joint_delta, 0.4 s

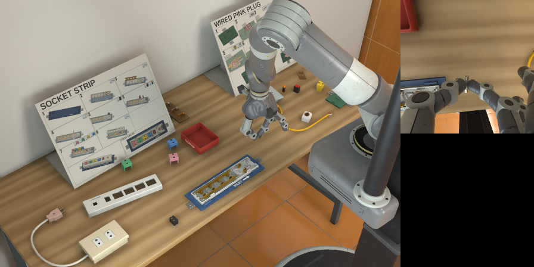R joints -58 45 -49 130 51 39 44, 451 80 70, 1 -6 -100, -4 -100 6, 0, tips 0 -14 175, 30 94 176, 0 10 178, -30 96 176. Torso joints 811. Base. Camera -527 1008 1318, 60 -42 -68, -58 -82 0

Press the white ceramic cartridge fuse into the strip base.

R367492507518507491573499t500506498i500500500m500490496r500500500
